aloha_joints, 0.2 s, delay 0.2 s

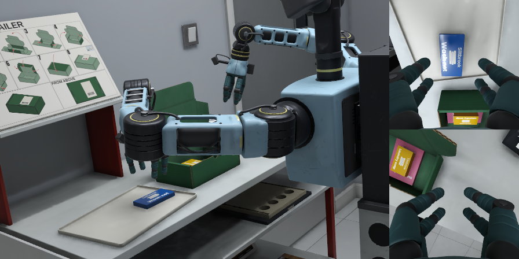R joints 120 51 -99 95 -75 88 -72, 525 -221 1052, 24 11 -97, 43 -90 0, 28, tips 19 -22 131, 19 22 131, -19 22 131, -19 -23 131. L joints 97 49 -87 95 -85 98 45, 499 223 947, 0 0 -100, 100 -3 0, 70, tips 19 43 131, 19 -43 131, -19 -43 131, -19 43 131. Torso joints 609. Base. Camera -554 1180 1412, 65 -72 -25, -76 -65 -11
[1.691, 0.851, -1.511, 1.662, -1.480, 1.713, 0.792, 0.63, 0.019, 0.043, 0.131, 0.019, -0.043, 0.131, -0.019, -0.043, 0.131, -0.019, 0.043, 0.131, 2.089, 0.893, -1.725, 1.653, -1.312, 1.541, -1.250, 0.25, 0.019, -0.022, 0.131, 0.019, 0.022, 0.131, -0.019, 0.022, 0.131, -0.019, -0.023, 0.131, 0.609, 0.000, 0.000, 0.000]

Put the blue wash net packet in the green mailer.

[1.629, 0.870, -1.540, 1.700, -1.527, 1.642, 0.807, 0.63, 0.019, 0.044, 0.131, 0.019, -0.043, 0.131, -0.019, -0.043, 0.131, -0.019, 0.043, 0.131, 2.089, 0.893, -1.725, 1.652, -1.311, 1.541, -1.251, 0.26, 0.019, -0.022, 0.131, 0.019, 0.023, 0.131, -0.019, 0.023, 0.131, -0.019, -0.023, 0.131, 0.609, 0.000, 0.000, 0.000]
